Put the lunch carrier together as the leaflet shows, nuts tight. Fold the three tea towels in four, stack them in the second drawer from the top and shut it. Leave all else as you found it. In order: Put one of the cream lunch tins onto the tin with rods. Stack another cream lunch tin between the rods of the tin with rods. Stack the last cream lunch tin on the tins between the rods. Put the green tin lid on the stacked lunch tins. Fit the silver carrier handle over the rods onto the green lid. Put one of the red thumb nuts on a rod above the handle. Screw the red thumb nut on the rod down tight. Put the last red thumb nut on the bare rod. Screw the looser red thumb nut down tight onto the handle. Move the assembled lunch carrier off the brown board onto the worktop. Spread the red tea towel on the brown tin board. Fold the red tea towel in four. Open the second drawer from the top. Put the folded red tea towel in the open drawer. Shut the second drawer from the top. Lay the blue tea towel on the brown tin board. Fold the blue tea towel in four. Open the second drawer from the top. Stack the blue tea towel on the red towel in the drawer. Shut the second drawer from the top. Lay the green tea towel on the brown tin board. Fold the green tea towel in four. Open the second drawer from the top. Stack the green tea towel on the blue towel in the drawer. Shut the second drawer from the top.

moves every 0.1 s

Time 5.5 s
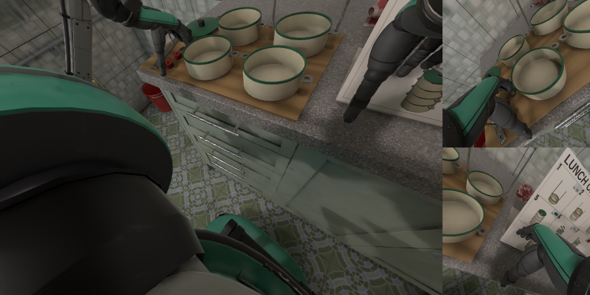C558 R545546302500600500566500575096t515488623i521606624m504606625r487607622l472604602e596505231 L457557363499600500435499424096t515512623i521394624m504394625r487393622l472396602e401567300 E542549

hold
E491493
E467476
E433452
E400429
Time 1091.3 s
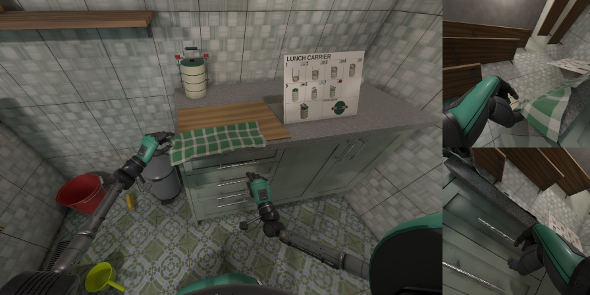C545 R529648354481553583488415552016t515525624i515569625m506544574r490540566l479539559e590593255 L446609373554534577479594473016t515475624i515431625m507457573r490460565l479461559e419593252 E488542

L501499494
L500499497
hold
hold
L501500500i500502499
L502499501t500499500i500501500
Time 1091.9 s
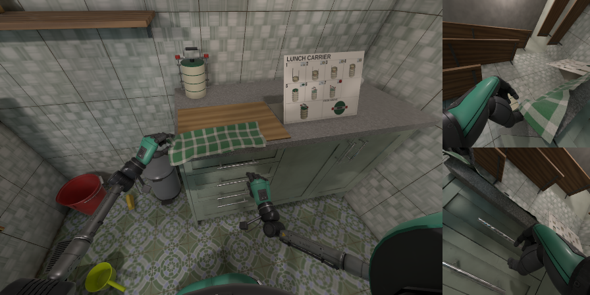C545 R529648354481553583488415552016t515525624i515569625m506544574r490540566l479539559e590593255 L446609372554534577479594473015t515475624i515432626m507457574r490460566l479461560e418594250 E488542

L502498502t500497499i500505499l500500499
L503497502t500499500i500501500l501500500
L502498502t500497500i500503500l500500499
L502498501t501494499i501505499m500500498r500499498l500500498
L501499500t500498500i500501500m500500501r500499500l500500501
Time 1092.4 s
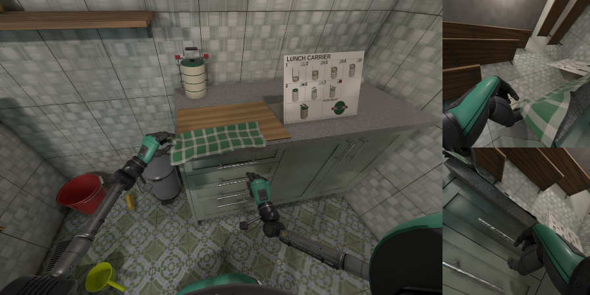C545 R529648354481553583488415552016t515525624i515569625m506544574r490540566l479539559e590593255 L448608373554534577479594473010t515471624i515436625m507457573r490460566l479461559e418594251 E488542

L500501500t500497499i500503499m499500500l500500501
Lt499502501i499499501m500500502r500500501
L499501500
Lt501495499i501505499m500500499r500500499l500500499
L500501499t500497500i500503500m500499500r499500500l501500500
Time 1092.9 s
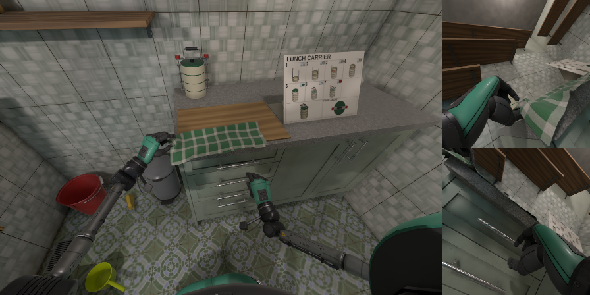C545 R529648354481553583488415552016t515525624i515569625m506544574r490540566l479539559e590593255 L447609373554534577479594473008t515470624i515437625m507457574r490459566l478461560e419594251 E488542

L500501499t500496500i500504500
Li500502501r500500501
Lt500498501i501504501
Lt500497500i501505500
Lt500496500i501506500
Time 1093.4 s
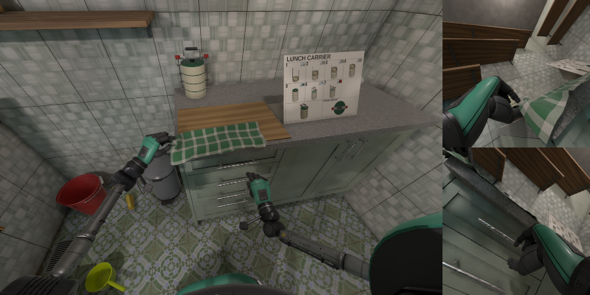C545 R529648354481553583488415552016t515525624i515569625m506544574r490540566l479539559e590593255 L447609372554534577479594473001t515466624i516443626m507456574r490459566l479461560e419594251 E488542

Lt500495500i501507499
L500500500
Lt500496500i501506498
Lt500494500
hold
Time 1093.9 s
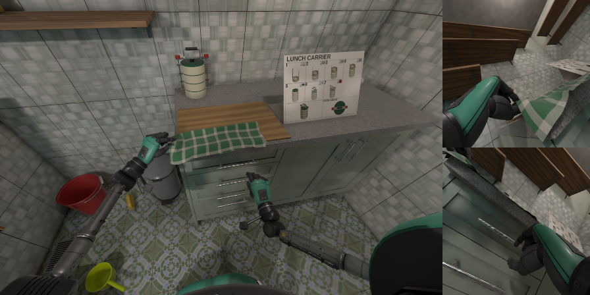C545 R529648354481553583488415552016t515525624i515569625m506544574r490540566l479539559e590593255 L447609372554534577479594473000t515462625i517447626m507456574r490459566l479461560e419594251 E488542

Li500503499
Lt501488496i501511497m500500498r500500498l500500499
Lt502482492i503518493m500500497r500500497l500500497
Lt503478491i504522491m500500497
Lm500500497r500500497l501500497
Lm500500497r500500497l501499497
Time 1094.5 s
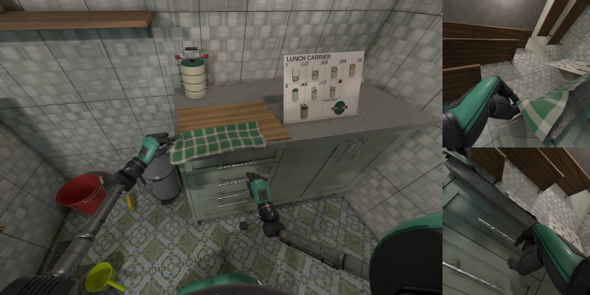C545 R529648354481553583488415552016t515525624i515569625m506544574r490540566l479539559e590593255 L447609373554534577479594473000t515462625i517449626m507456571r490460563l479461557e419594251 E488542

Lm500500497
L498499500m500500497r500500497l500500498
L496497500499500501500m500500497r500500497l500500498
L492494500499500502500m500500497l500500498
L489491500500500503500m500500497r500499497l500499498
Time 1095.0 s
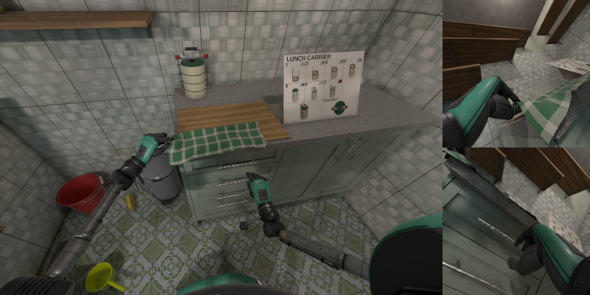C545 R529648354481553583488415552016t515525624i515569625m506544574r490540566l479539559e590593255 L446608373554536576478593472000t515462625i517449626m507456566r491460559l479460553e417594251 E488542

L486489500500500504500m500500497
L484488500499500504500m500499498l500499499
L483486499499500504500m500499498r499499499l500499499
L483486499499500504500
L484486498499500505500r499499499l500499499
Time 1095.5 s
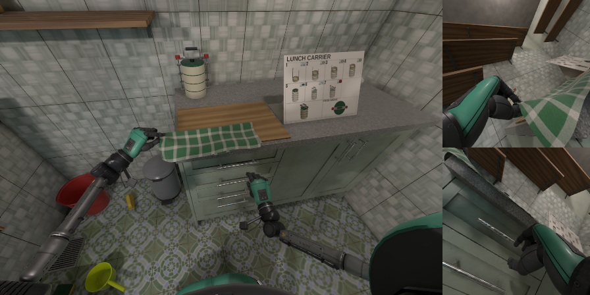C545 R529648354481553583488415552016t515525624i515569625m506544574r490540566l479539559e590593255 L437601372551541576471591470000t515462625i517449626m507455563r490458556l478459551e409590249 E488542

L485485498499500506500r500498499
L485484498498500507500
L485484498498500508500
L486484497498500508500
L486484497499500507500
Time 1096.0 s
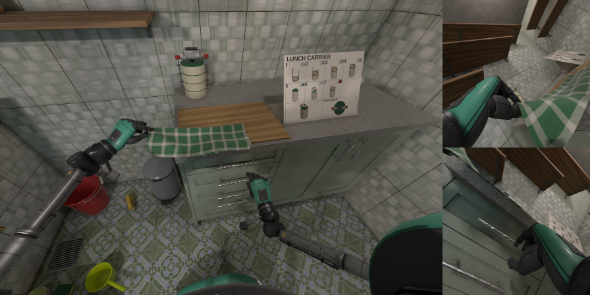C545 R529648354481553583488415552016t515525624i515569625m506544574r490540566l479539559e590593255 L428593371545549575460586468000t515462625i517449626m507455562r490457556l478458551e398584247 E488542

L486484497499500506500
L486484497498500506500
L485484498498500506500
L485484498499500506500
L486484497499501507500
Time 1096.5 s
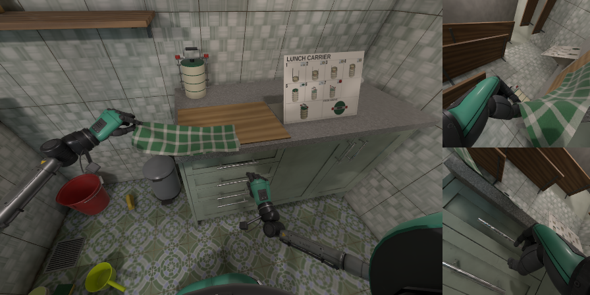C545 R529648354481553583488415552016t515525624i515569625m506544574r490540566l479539559e590593255 L420585370539556573450580465000t514462625i517449626m507455562r490457556l478458551e390576245 E488542

L486485497498501507500
L487486498498500506500
L490489498499500504500
L493491499500500503500
L496495499500500502500
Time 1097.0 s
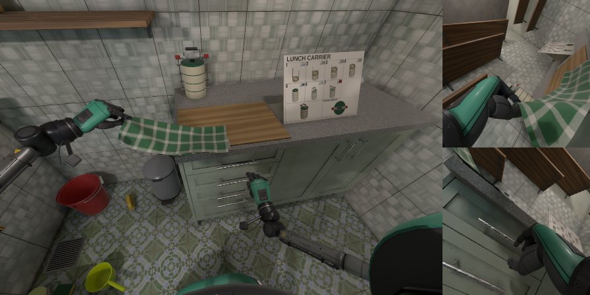C545 R529648354481553583488415552016t515525624i515569625m506544574r490540566l479539559e590593255 L414578369533561572443574464000t514462625i517449626m507455562r490457556l478458551e384569245 E488542

L498497499
hold
hold
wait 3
L499498500500500501500
L498496500499500502500
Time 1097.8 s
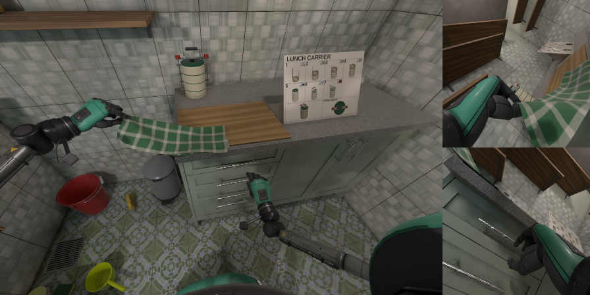C545 R529648354481553583488415552016t515525624i515569625m506544574r490540566l479539559e590593255 L413577369533561572442573464000t514462625i517449626m507455562r490457556l478458551e383568244 E488542

L496492499499500504500
L494488498499500505500
L491484498499500506500
L492482498498500507500
L498483499498500508500
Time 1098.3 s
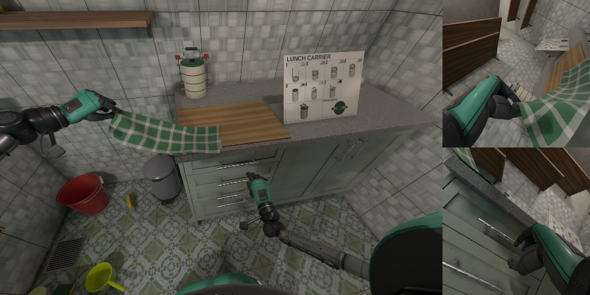C545 R529648354481553583488415552016t515525624i515569625m506544574r490540566l479539559e590593255 L410572368527565571436567463000t514462625i517449626m507455562r490457556l478458551e380561244 E488542

L506484501498500509500
L515486503498500510500
L522486504498500511500
L526488505498500510500
L526488505498500510500e502488514
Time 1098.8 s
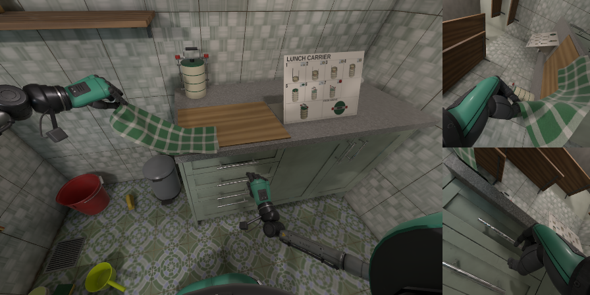C545 R529648354481553583488415552016t515525624i515569625m506544574r490540566l479539559e590593255 L417563370514572568425552460000t514461625i517449626m507455562r490457556l478458551e378552248 E488542

L527491505498500510500
L527494505498500511500
L528497505497500511500
L528498505497500511500
L528500505498500511500
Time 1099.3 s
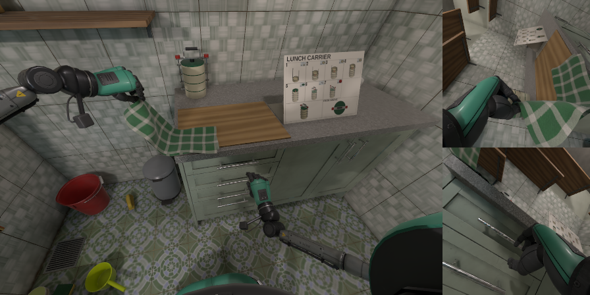C545 R529648354481553583488415552016t515525624i515569625m506544574r490540566l479539559e590593255 L432561373499577564416534458000t514461625i517448626m507455562r490457556l478458551e381546257 E488542

L528501506498500511500
L527502506498500510500
L527503506498500510500
L527506505498500510500
L527508505498500510500
